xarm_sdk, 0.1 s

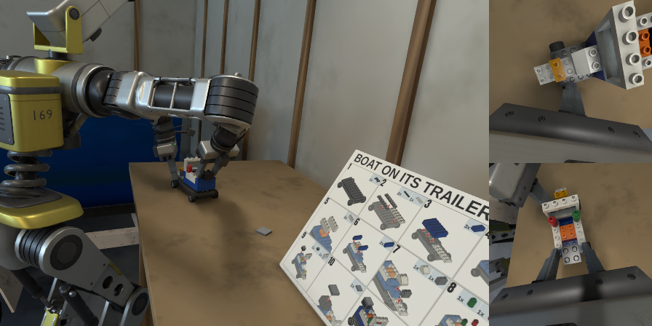R 305 -283 97, 27 50 -82, 88 -47 1, 43. L 337 -140 43, 14 -21 -97, -85 -53 -1, 0. Base. Camera -548 -814 419, 87 41 -27, 45 -89 9
right.set_servo_cartesian([305.0, -283.4, 96.9, 179.6, -35.0, 62.1])
right.set_gripper_position(336)
left.set_servo_cartesian([337.2, -139.5, 43.3, -179.6, -14.9, -57.8])
left.set_gripper_position(0)
base.move(0.0, 0.0, 0.0)

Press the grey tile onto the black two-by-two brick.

right.set_servo_cartesian([303.9, -288.2, 118.9, 180.0, -34.6, 61.8])
left.set_servo_cartesian([337.4, -139.3, 40.4, -179.7, -14.7, -57.7])
